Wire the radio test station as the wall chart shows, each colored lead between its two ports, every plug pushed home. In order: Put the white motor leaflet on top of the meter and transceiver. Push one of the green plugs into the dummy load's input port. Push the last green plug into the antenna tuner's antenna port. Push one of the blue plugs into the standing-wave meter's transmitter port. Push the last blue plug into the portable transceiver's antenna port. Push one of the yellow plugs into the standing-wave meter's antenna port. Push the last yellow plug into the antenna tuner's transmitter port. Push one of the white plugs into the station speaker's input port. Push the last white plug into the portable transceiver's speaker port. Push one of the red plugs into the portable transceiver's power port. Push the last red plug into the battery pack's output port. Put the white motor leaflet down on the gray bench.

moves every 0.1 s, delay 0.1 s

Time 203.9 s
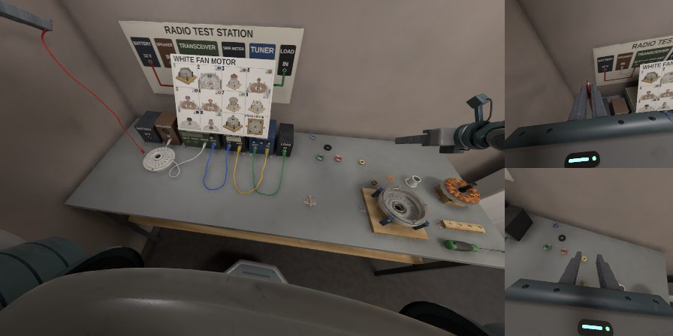C554 R637611362498575566600500502037e665545237 L349542405511558581599500486011e336543275

L494556458490501501500
L494556448490501501500
L494557445490500501500e493528459
L499559448490500501500e495527462
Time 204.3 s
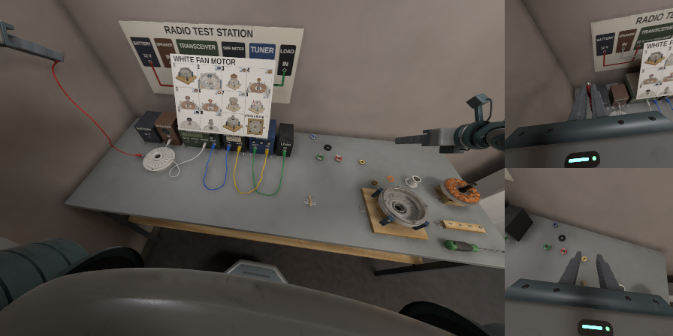C554 R637611361498575566600500502037e664545237 L347560393511566575599500486011e334550263

L504562454490500501500e496524465
L514565465491500501500e498520471
L522568475492500501500e499514480
L531567486e500507490
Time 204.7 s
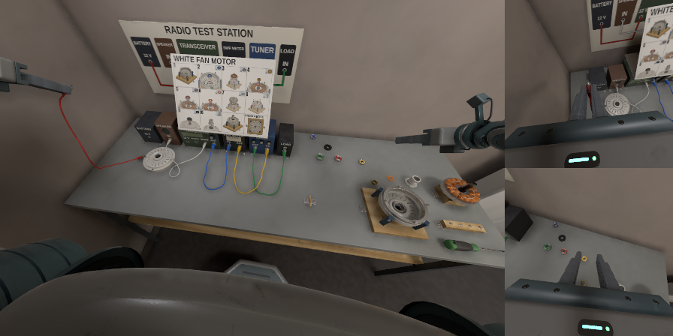C554 R637610362498575566600500502037e665545237 L349579380509573568599500486011e333557254

L536566494496501500500e500502497
L539566500496501500500e500498505
L541565502
L541565503497500500500
